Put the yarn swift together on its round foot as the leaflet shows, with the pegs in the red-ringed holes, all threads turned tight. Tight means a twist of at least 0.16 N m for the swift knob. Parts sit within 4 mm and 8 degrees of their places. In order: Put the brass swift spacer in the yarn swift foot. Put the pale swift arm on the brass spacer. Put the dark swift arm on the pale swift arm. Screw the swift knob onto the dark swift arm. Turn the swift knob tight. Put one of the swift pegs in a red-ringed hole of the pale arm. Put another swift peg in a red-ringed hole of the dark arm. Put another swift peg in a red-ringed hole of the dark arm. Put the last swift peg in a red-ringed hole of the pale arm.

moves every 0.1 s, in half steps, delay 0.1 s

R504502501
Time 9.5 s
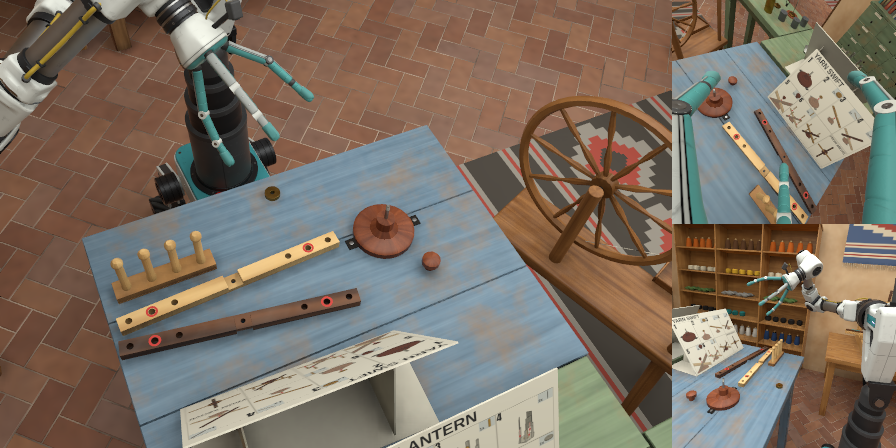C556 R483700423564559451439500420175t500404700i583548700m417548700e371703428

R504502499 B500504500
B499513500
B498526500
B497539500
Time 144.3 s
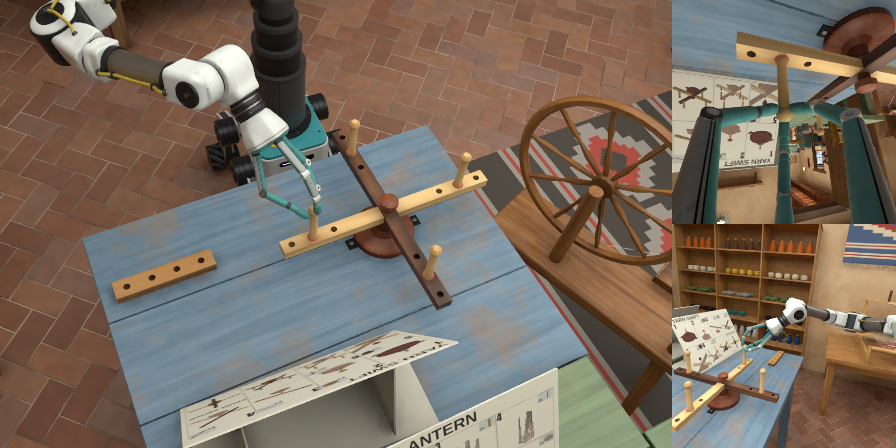C556 R501753423555564446584457534016t500486698i513507699m488507698e384720498

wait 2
Rt500506498i490495496m509496497
Rt500501500i500500501m500500501
Rt500499500i501500500m499500500
Rt500498500i501500500m499500500
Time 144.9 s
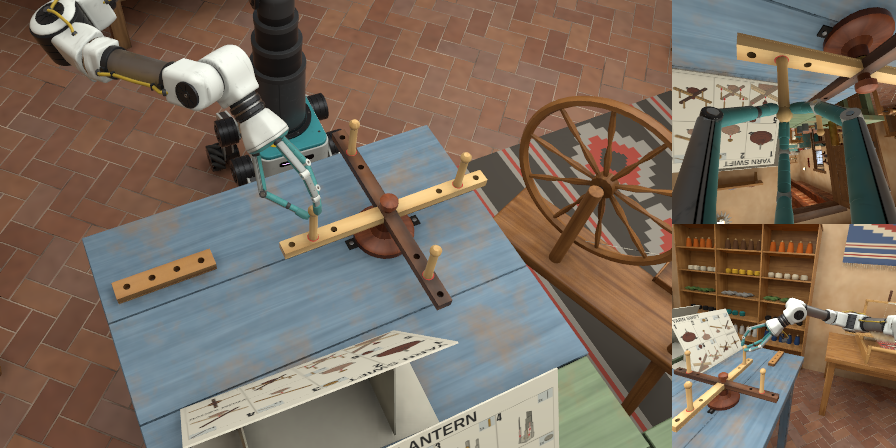C556 R501753423555564446584458534018t500485698i513508699m487508699e383720498

Rt500498500i501501499m499501499
Rt500497500i502501500m498501500
Rt500495500i505503500m496503500
Rt500495501m496502501
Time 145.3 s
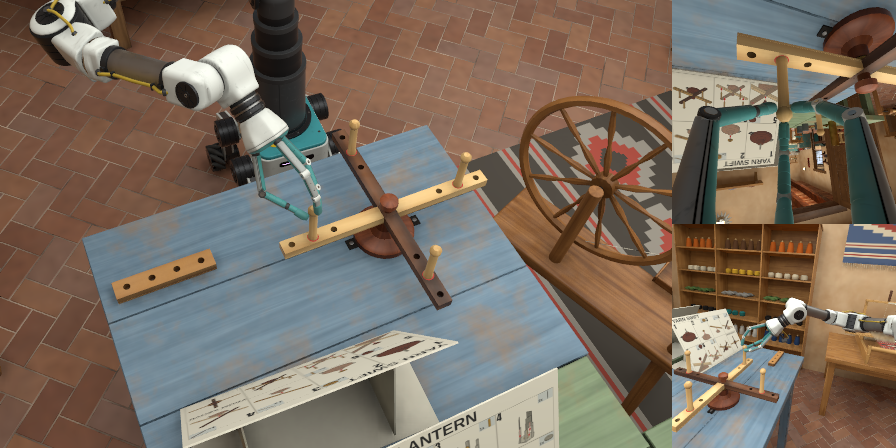C556 R501753423555564446584458534023t500482698i515509699m485509698e383720498

Rm497502501
Rm498501501
R500502500t500494500i505503500m494503500
R497496505t500489500i510506500m490506500
R489486512t500488500i511506500m489506500
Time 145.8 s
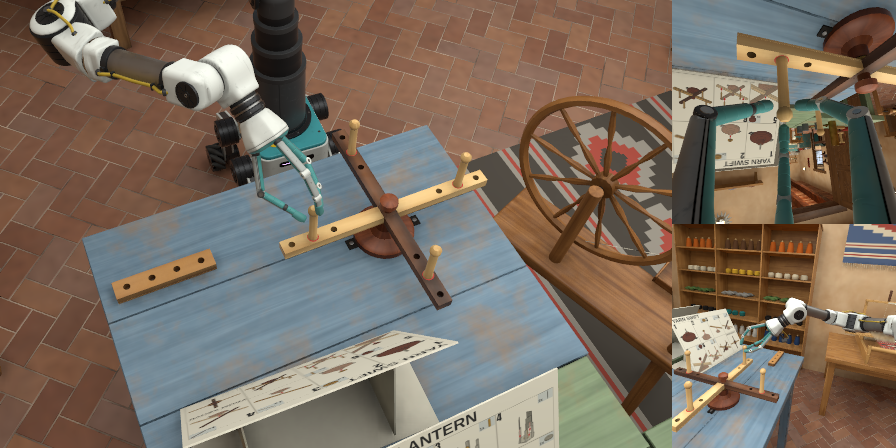C556 R501753423555564446584458534036t500476699i521512699m479512700e383720498

R482474521
R472460528
R464446537
R456432544
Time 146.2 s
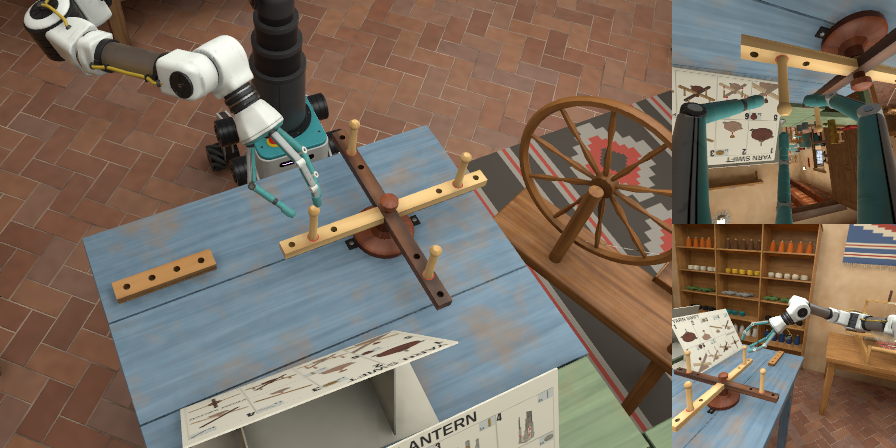C556 R498749426555564446584458534060t500464699i532518699m469518700e380718500

R451424548
R453426547
R459434543
R469450533
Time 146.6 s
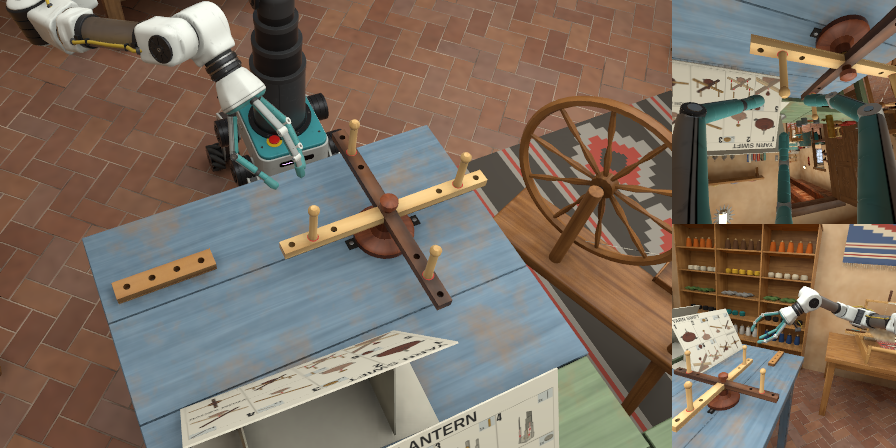C556 R490737434555564446584457534060t500464699i532518699m469518700e373713505

R480464523
R489480512
R497490505
hold
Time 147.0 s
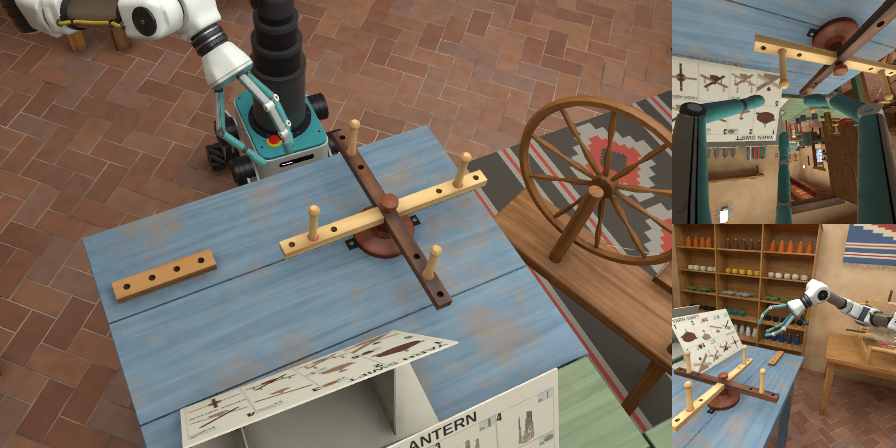C556 R485729439555564446584457534060t500464699i532518699m469518700e369710508

hold
hold
hold
hold
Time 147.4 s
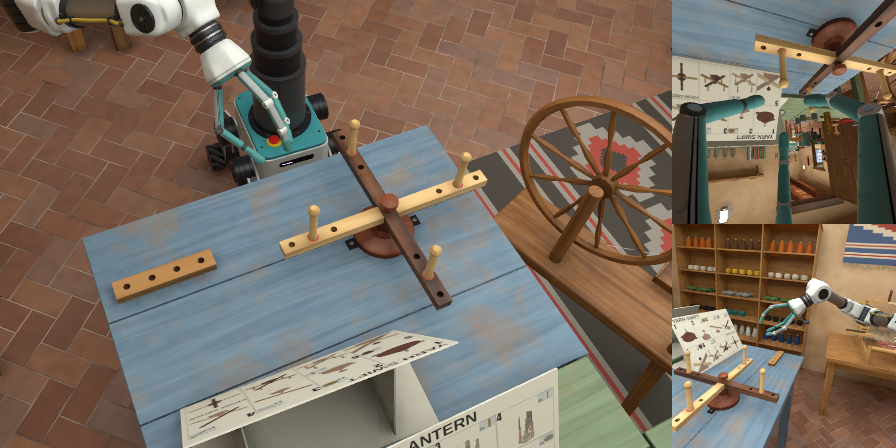C556 R485729439555564446584458534060t500464699i532518699m469518700e369710508

hold
hold
hold
hold
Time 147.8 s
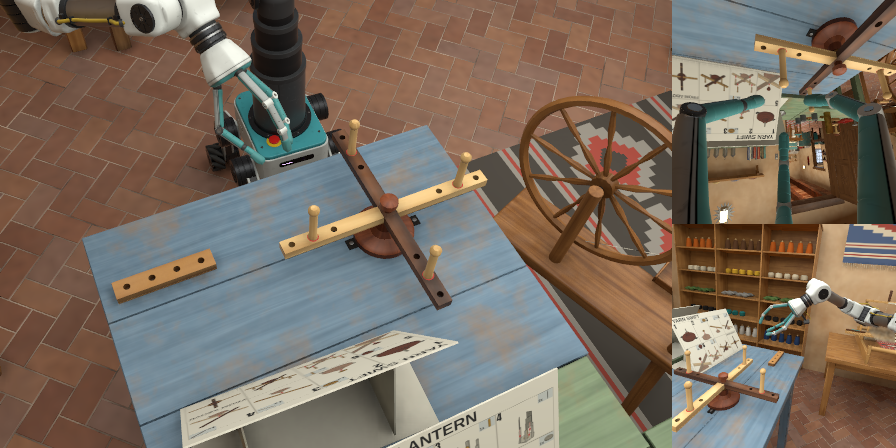C556 R485729439555564446584458534060t500464699i532518699m469518700e369710508

hold
hold
hold
hold
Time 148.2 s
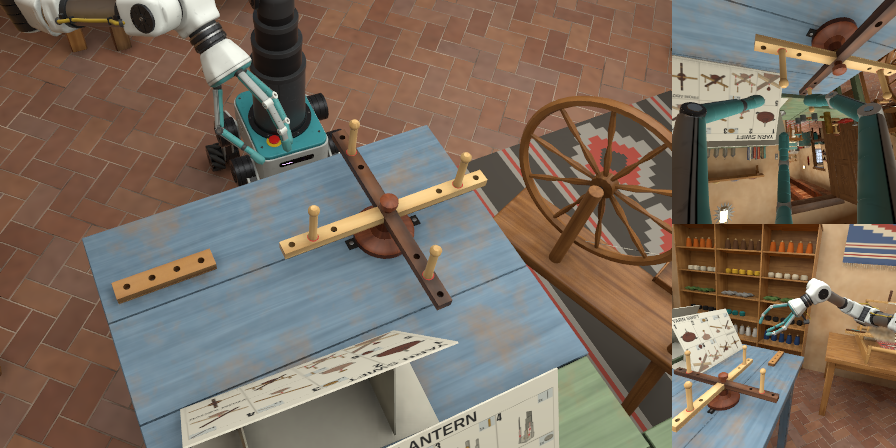C556 R485729439555564446584458534060t500464699i532518699m469518700e369710508

done
